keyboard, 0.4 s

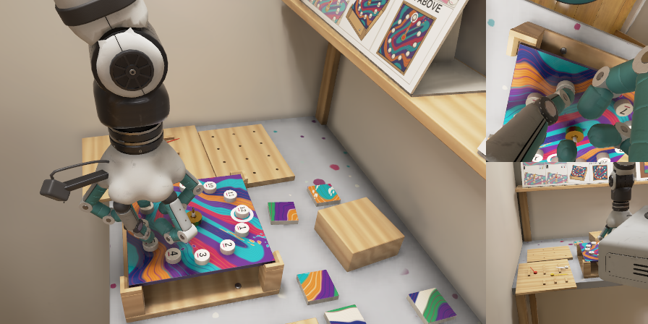R -107 416 396, 0 100 0, 32 0 95, 21, tips 0 -1 147, 26 -8 109, 16 22 108, -16 22 108, -26 -9 109. Base. Camera 510, 3 59 80, 100 -5 0

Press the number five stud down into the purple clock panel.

> f15 s3 x1
